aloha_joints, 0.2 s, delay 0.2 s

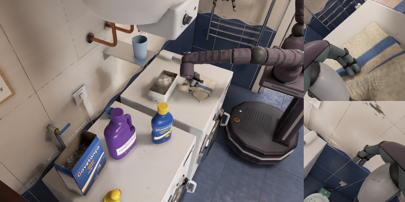R joints -31 20 19 92 -52 65 63, 562 51 1223, 0 0 -100, 100 0 0, 114, tips 15 -25 137, 23 109 141, 6 109 141, -9 32 70, -22 32 63. L joints 51 50 39 59 -11 87 -112, 550 504 871, 0 -4 -100, 3 100 -4, 52, tips 14 -7 140, 24 -74 141, 7 -73 141, -9 -32 70, -22 -32 62. Torso joints 506. Camera 244 1578 1899, 34 -59 -73, -87 -50 0
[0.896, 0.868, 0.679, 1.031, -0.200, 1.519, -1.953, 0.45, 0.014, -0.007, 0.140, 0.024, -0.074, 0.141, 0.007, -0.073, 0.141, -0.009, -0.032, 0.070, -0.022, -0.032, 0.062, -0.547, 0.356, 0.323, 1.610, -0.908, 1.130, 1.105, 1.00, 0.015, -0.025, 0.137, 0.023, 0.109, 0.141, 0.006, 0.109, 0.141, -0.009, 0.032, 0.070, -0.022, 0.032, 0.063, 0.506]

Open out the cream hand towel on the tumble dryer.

[0.899, 0.866, 0.678, 1.051, -0.193, 1.506, -1.952, 0.07, 0.016, -0.034, 0.136, 0.022, -0.056, 0.137, 0.006, -0.056, 0.136, -0.009, -0.032, 0.064, -0.022, -0.033, 0.058, -0.547, 0.356, 0.323, 1.609, -0.907, 1.130, 1.104, 1.00, 0.015, -0.024, 0.137, 0.023, 0.109, 0.141, 0.006, 0.109, 0.141, -0.009, 0.032, 0.070, -0.022, 0.032, 0.063, 0.506]
